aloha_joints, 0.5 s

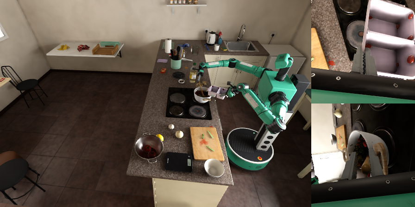R joints 92 32 -96 52 -25 64 -6, 801 -153 175, 11 87 -48, 23 -49 -84, 23. L joints 114 69 -85 117 90 -71 -145, 583 304 333, 64 -27 -72, -30 -95 8, 2. Torso joints 629. Base. Camera 835 1632 1305, 21 -73 -65, -97 -25 -3
[1.981, 1.212, -1.485, 2.041, 1.567, -1.237, -2.522, 0.02, 1.602, 0.555, -1.683, 0.911, -0.444, 1.124, -0.111, 0.21, 0.629, 0.000, 0.000, 0.000]

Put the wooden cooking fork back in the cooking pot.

[1.981, 1.214, -1.485, 2.042, 1.567, -1.235, -2.523, 0.00, 1.660, 0.726, -1.684, 1.121, -0.470, 1.115, -0.062, 0.21, 0.629, 0.000, 0.000, -0.001]
